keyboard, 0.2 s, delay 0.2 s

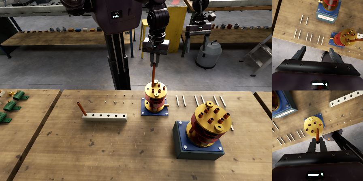R 74 397 529, -1 100 0, -95 0 31, 13. L 305 387 629, 5 92 -39, -99 0 -12, 82. Base. Camera 736, -3 75 67, 100 4 0

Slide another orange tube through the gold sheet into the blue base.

R> f1 x13
